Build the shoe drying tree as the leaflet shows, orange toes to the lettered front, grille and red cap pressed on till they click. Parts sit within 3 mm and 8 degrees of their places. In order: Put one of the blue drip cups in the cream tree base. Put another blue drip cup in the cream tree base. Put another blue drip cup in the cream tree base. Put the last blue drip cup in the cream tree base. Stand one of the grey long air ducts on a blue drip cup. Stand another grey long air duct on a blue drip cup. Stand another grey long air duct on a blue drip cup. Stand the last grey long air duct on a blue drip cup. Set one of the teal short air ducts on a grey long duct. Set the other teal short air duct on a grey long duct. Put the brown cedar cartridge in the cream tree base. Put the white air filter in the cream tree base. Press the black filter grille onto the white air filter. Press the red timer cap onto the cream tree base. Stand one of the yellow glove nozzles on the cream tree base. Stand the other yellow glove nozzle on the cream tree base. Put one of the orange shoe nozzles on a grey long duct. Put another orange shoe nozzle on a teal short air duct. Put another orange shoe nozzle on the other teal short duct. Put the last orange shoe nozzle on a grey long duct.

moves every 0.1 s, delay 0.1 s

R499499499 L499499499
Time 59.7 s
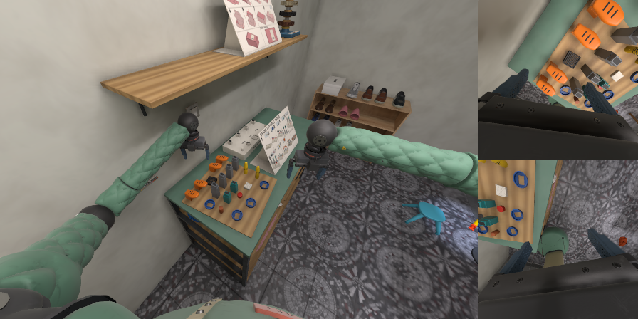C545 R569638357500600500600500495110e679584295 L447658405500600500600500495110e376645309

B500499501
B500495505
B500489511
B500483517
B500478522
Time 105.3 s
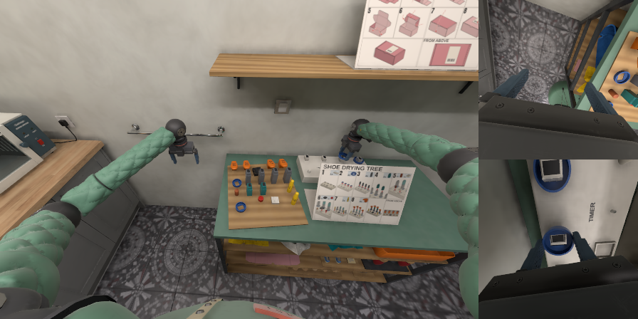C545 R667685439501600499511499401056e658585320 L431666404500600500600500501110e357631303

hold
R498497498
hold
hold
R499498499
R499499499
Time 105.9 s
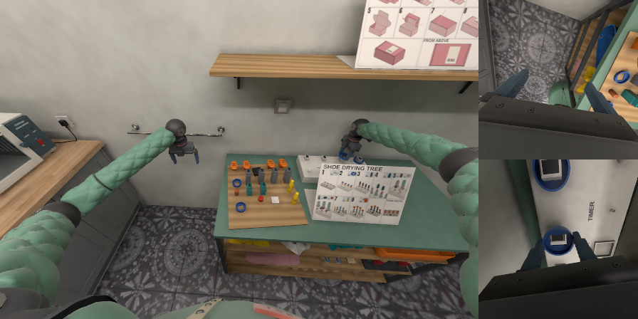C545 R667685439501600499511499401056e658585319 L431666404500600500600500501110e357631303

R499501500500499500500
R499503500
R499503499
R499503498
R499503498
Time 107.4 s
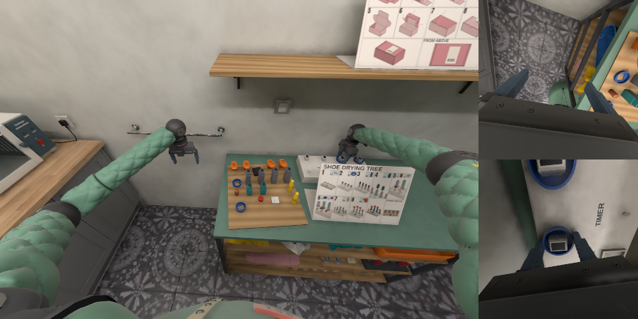C545 R667694440500600499512499401056e654590321 L431666404500600500600500501110e357631303

hold
R499498498500500500518
hold
R499497499
R499496498
R494489496
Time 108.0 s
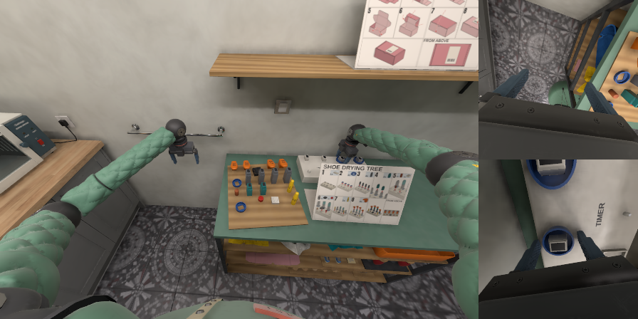C545 R666694440500600499512499401074e654590321 L431666404500600500600500501110e357631303

R487482493
R474476487e508486496
R461474480e513483491
R453475477e511485493
R450479476 L499499499
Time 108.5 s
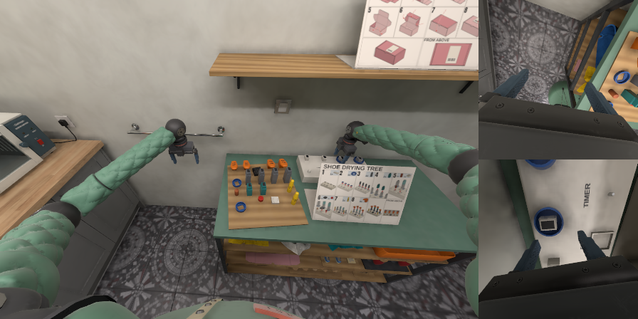C545 R654684433501600500512499401074e665580314 L431665404500600500600500501110e356631303

R450483476500501500500
R449485475
R449487475500502501500
R447489474499502501500
R450491474499502500500
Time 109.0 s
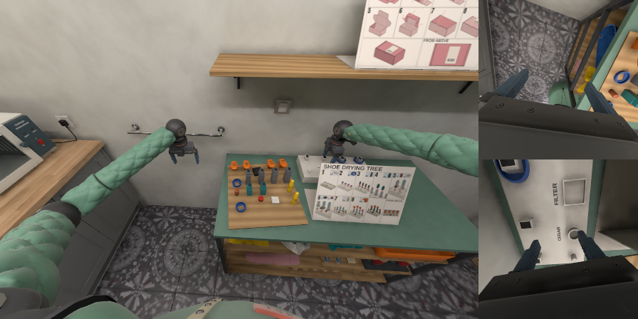C545 R628677420501600500509500400074e670575308 L432666404500600500600500501110e357632303

R447493474500502500500e494498508
R448494473500502501500
R448495473
R449497474500502500500
R448498474500502500500
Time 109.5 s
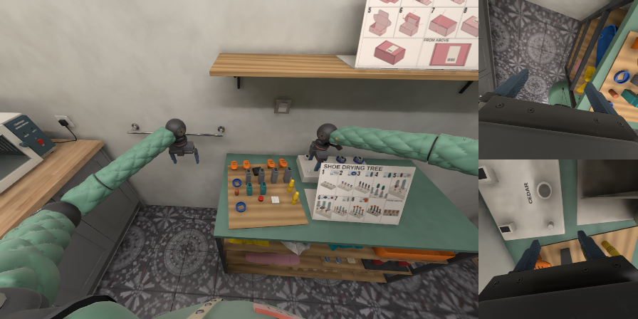C545 R601674407500600500506500400074e670574310 L432665404500600500600500501110e357631303

R449499473500502500500
R449500473499502501500e484504518
R449500474
R449500474500502500500
R449502474500502500500
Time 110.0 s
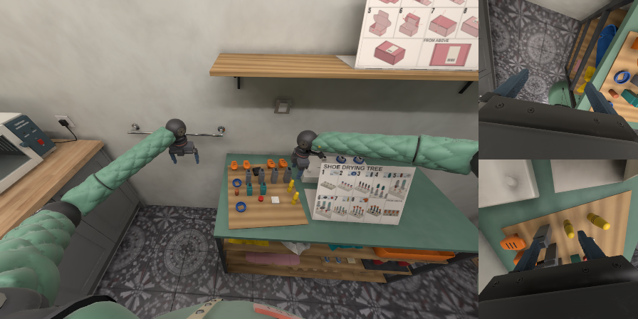C545 R574674393500600499503499400074e664576316 L432665404500600500600500501110e357632303

R449502474500502500500
R450501475
R449502475500502501500e473511523
R448503475500502501500e471510524
R450503476500502500500
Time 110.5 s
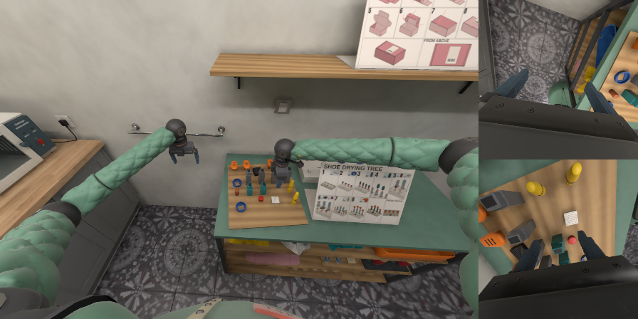C545 R547676379500600500499500400074e652580327 L432666404500600500600500501110e357632303

R450505475
R450508476500501500500
R450512477500502501500
R452517477e461521520
R458525480
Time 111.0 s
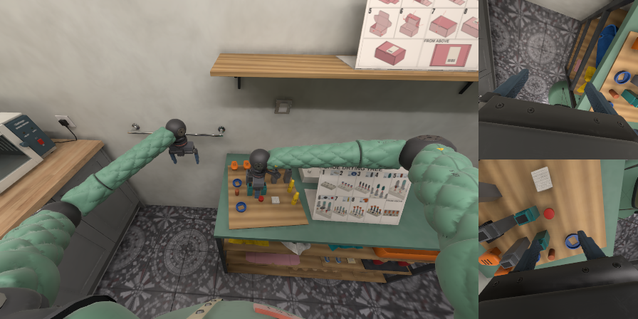C545 R520681367500600499496499400074e635589337 L432666404500600500600500501110e358632303

R466532484
R478535489
R488531493
R496523496
R500514498501500500500
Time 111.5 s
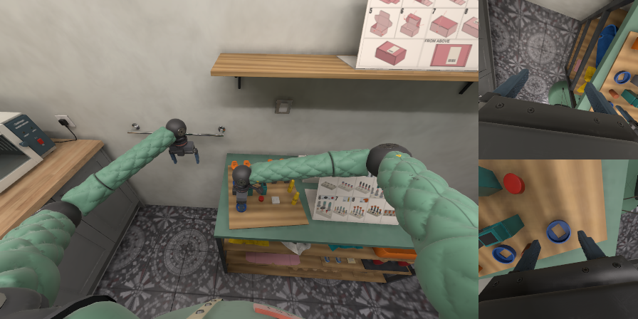C545 R506698360500600499496499400074e624601340 L432666404500600500600500501110e358632303

R501506499
hold
hold
hold
hold
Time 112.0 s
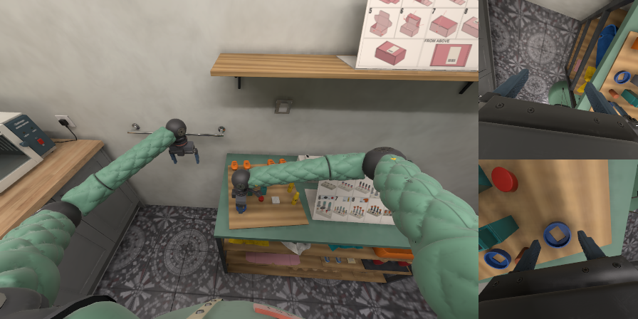C545 R506701360500600500496500400074e623602340 L432666404500600500600500501110e358632303

hold
R502499499
R503500500
hold
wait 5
R501505498
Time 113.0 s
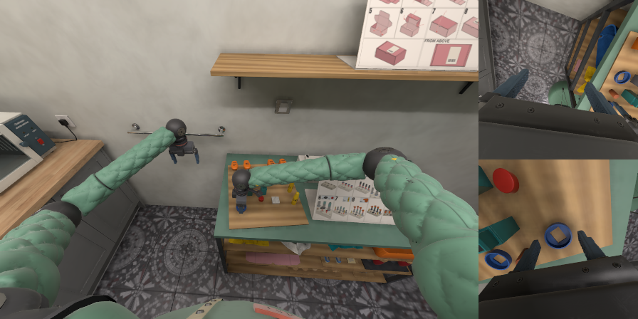C545 R507701361500600500496500400074e623602340 L432666404500600500600500501110e358632303

R500511498
R500512498
R500509499
hold
R501501499
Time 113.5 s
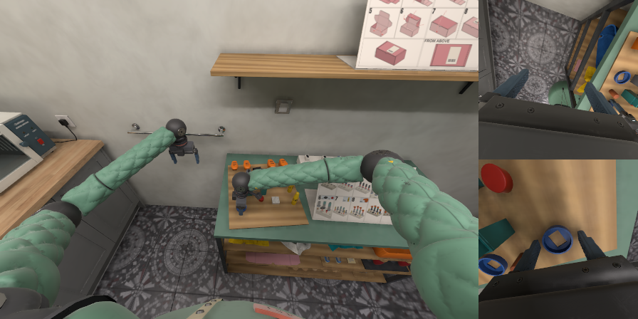C545 R507706360500600500496500400074e622605339 L432666404500600500600500501110e358632303

hold
R501499499500500500479
hold
hold
hold
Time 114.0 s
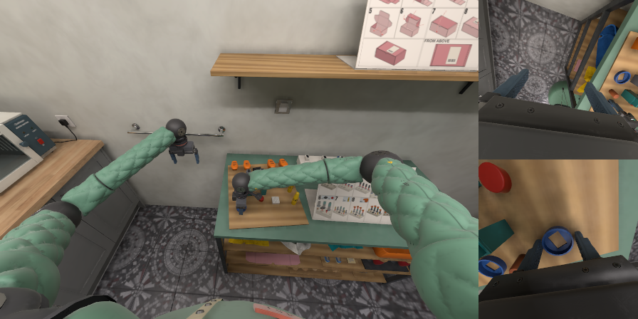C545 R507706361500600500496500400057e622605339 L432665404500600500600500501110e358632303

hold
hold
R501498499500500500495
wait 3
R503490499
R508479501e506487502
R520469504500498500500e517479499
R533464507500495500500e528474494
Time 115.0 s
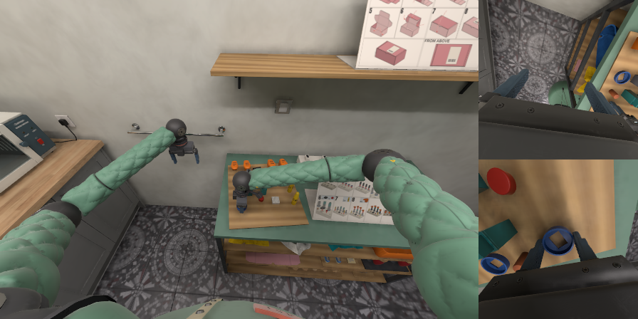C545 R509701361500600500496500400056e627600339 L432666404500600500600500501110e358631303

R543464510500491500500e535470490
R547468512500487500500e535469488
R547473513499486500500
R548475516499486500500
R549478519500486500500
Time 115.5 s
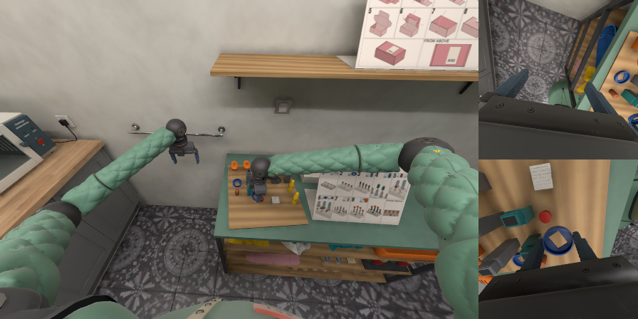C545 R531685368500600500516500401056e646584331 L432666404500600500600500501110e358632303

R549480521500487500500
R547482523500487500500
R547485526500486499500e518484487
R547488530500486499500e514484490
R545490531500487500500
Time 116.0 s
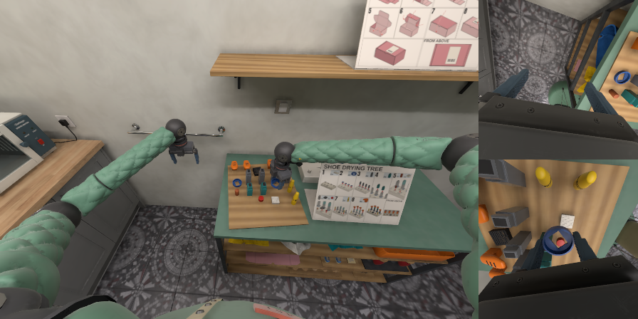C545 R556676382500600500541499409056e659574322 L432666404500600500600500501110e357632303

R545492533501487500500
R544495534501486500500
R544497535500486500500
R543498535500486499500
R543500534501487499500
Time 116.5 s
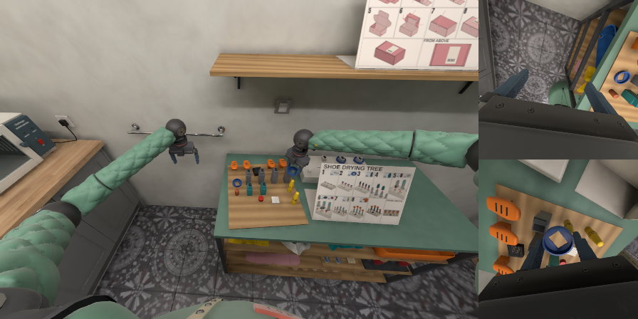C545 R580673401500600499562500422056e664571317 L432665404500600500600500501110e357632303

R543501533501487500500e495502505
R544502531500486500500e493502507
R547502532500486500500
R547504530501486499500
R547504529501486499500
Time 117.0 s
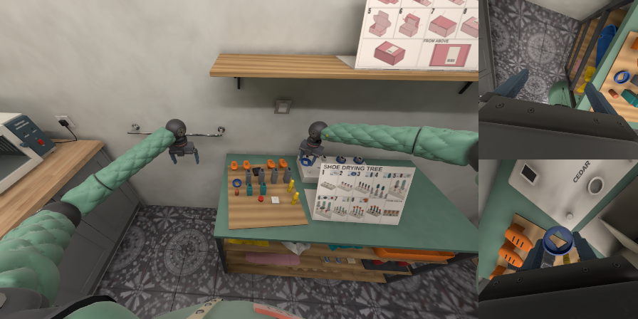C545 R604675419500600499580500440056e664572317 L432666404500600500600500501110e357632303

R546505528501487499500
R546506527500488500500
R545507526500492500500
R545508525
R538511520
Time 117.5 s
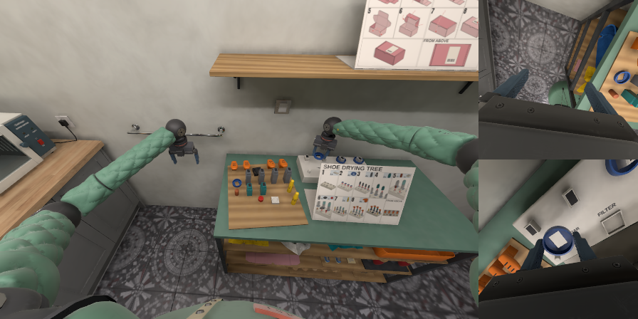C545 R628679435500600499590500457056e659577320 L432666404500600500600500501110e357632303

R529511515
R518509509
R508508503
R501503500
R500500499
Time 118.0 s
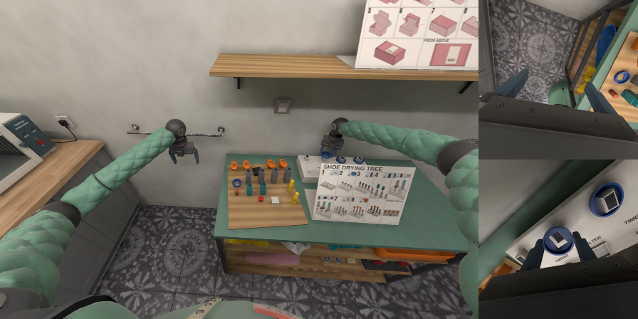C545 R640685441500600500590500457056e656581323 L432666404500600500600500501110e357632303

hold
R499498499
hold
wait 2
R498497498
hold
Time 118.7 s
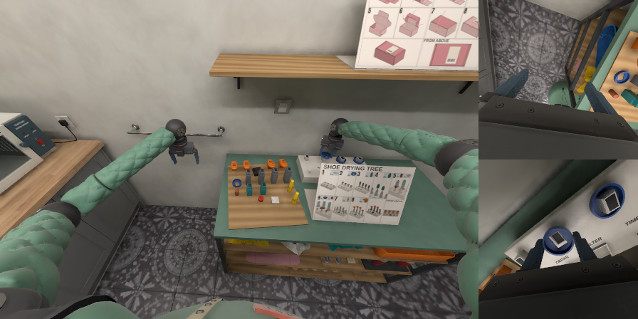C545 R639685441500600500590500457056e655581323 L432666404500600500600500501110e357632303

hold
hold
R499498499
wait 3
R500499499
R500501499
R499503499
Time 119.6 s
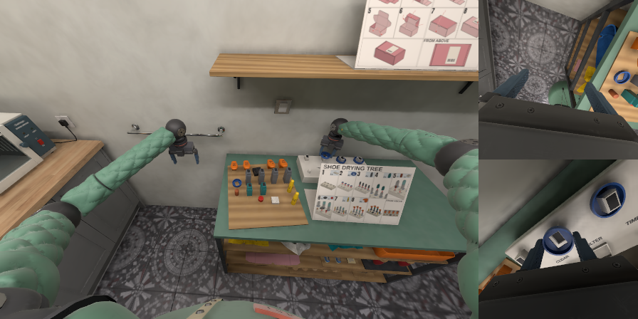C545 R639686441500600500590500457056e655581323 L432666404500600500600500501110e357632303

R499504499
R500504498
R500504498
R500504498
R499504499e485507511
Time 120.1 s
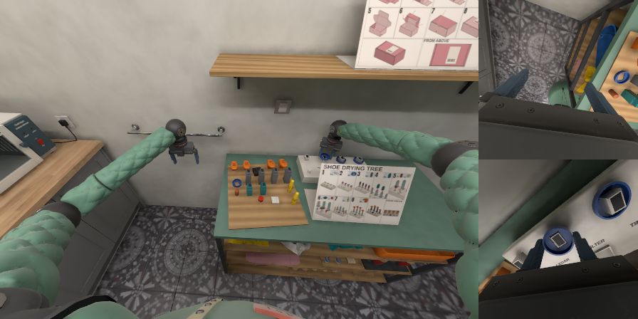C545 R639689441500600500590500457056e654583324 L432666404500600500600500501110e357632303

R499504499
R499503499
R499504498
R499504499
R499503499
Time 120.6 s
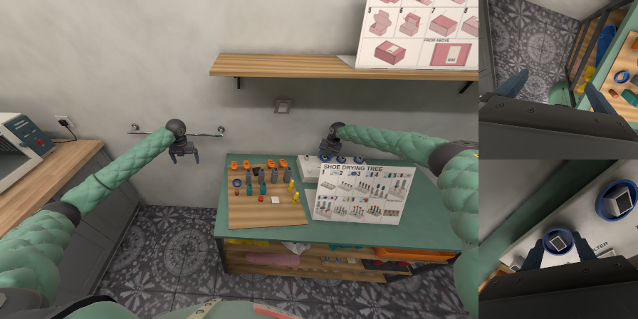C545 R639692441500600500590500457056e653584325 L432665404500600500600500501110e357631303

R499503499
R499504499
hold
R499498498
hold
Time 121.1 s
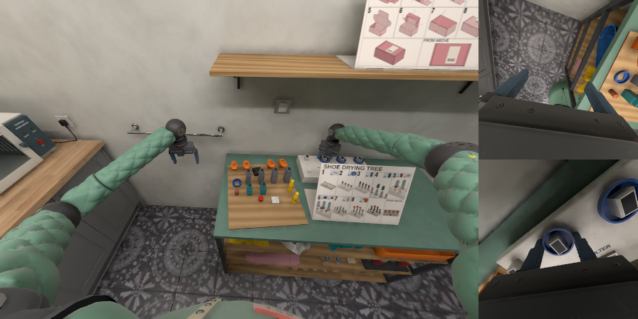C545 R639694441500600500590500457056e652585325 L432665404500600500600500501110e357631303

hold
hold
R499498499
hold
R499498499500500500517
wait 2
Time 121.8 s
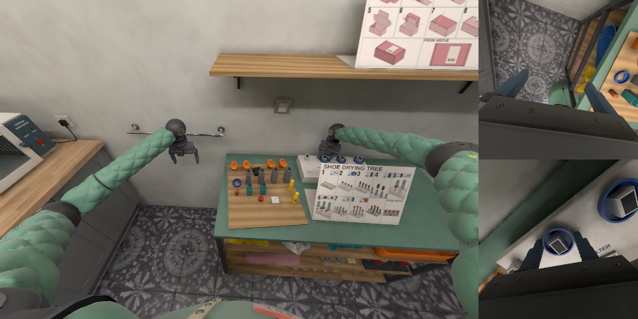C545 R639694441500600500590500457073e652585325 L432665404500600500600500501110e357631303

R500497499
hold
hold
hold
R498492497500501500500
R494484494500502500500
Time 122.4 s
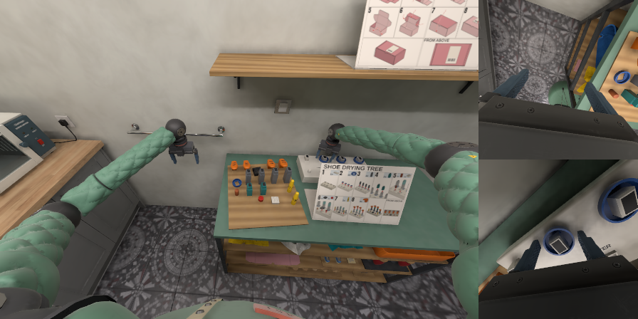C545 R639693441500600499590500456073e653584325 L432665404500600500600500501110e357631303

R483476488501507500500
R468472481500513500500
R458473477500516500500
R453478478500517500500
R450481479500517500500
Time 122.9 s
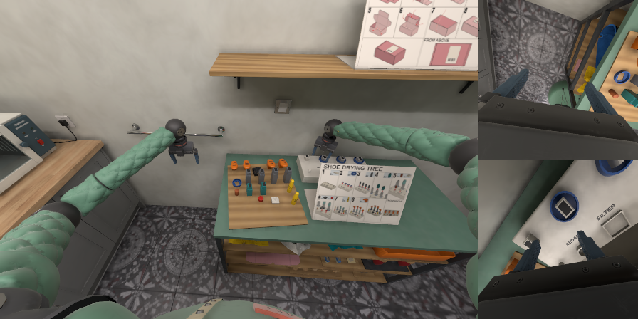C545 R622680432501600501578500437073e660576320 L432665404500600500600500501110e357632303

R449484481499517501500e492494509
R447486482499518501500
R446487483500518500500
R446488482500517500500
R447488483500517500500
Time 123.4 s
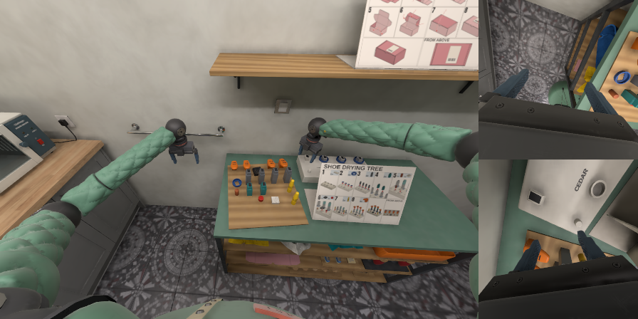C545 R594674422500600500554500416073e659571322 L432665404500600500600500501110e357631303

R448490484500517500500e481500517
R447492484500517501500e478501520
R446493485500517501500e476501521
R446494485499517500493e474506521
R445493486500515500500e472506522
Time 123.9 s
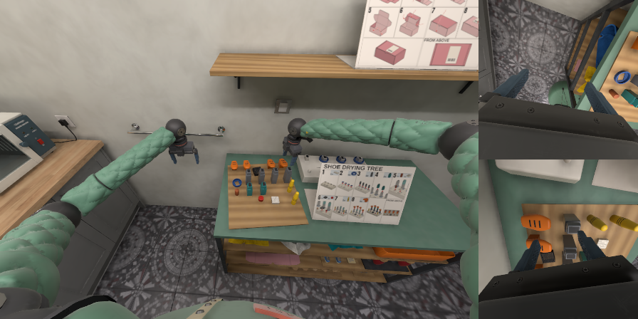C545 R566670414500600500525500403073e650570330 L432665404500600500600500501110e357631303

R447496485500512500500e472506521
R448498486500507501500e469506522
R446498487
R445501486
R446504486500500500500
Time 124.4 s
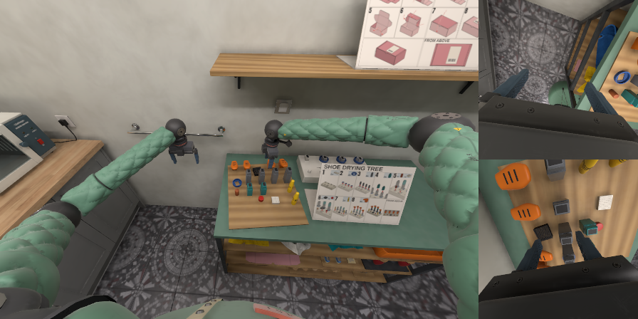C545 R537669407500600500513500401066e636571340 L432665404500600500600500501110e357631303

R448508488
R450512489
R451520490
R455526491
R462534493e457526513
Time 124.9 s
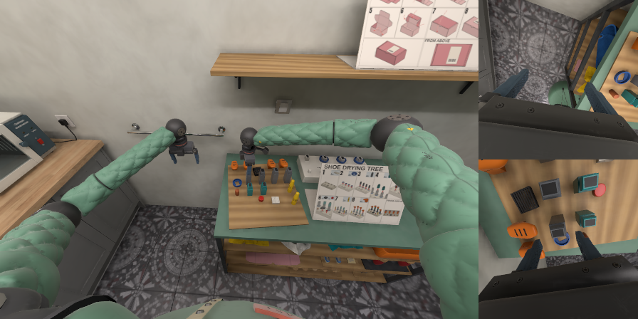C545 R511679401500600500513500401066e617579348 L432665404500600500600500501110e358631303

R469540495e461528509
R480539497e468529505
R489534499e476527502
R496525500e483521500
R499517498e487515500
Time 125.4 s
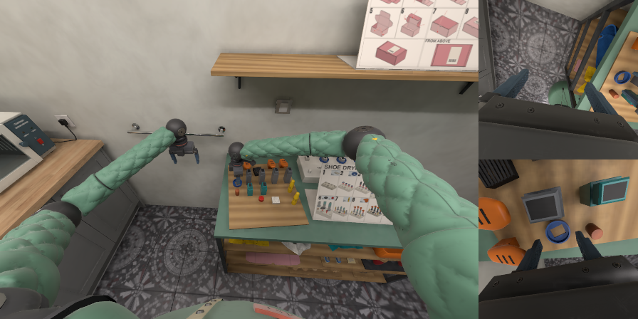C545 R500698400500600499513499401066e605591350 L433666404500600500600500501110e358631303

R501507499e491509500
hold
hold
hold
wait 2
R503499499
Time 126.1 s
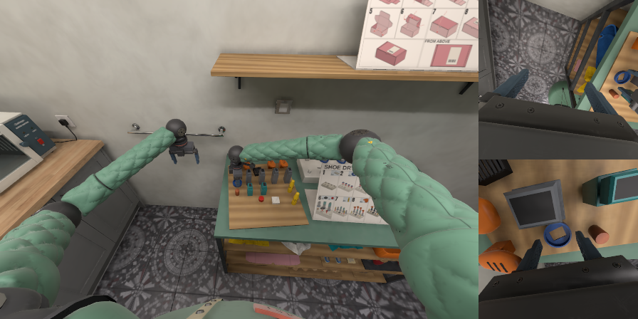C545 R500701400500600500513500401066e604592350 L432666404500600500600500501110e358632303

hold
hold
hold
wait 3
R501505499
R501511499
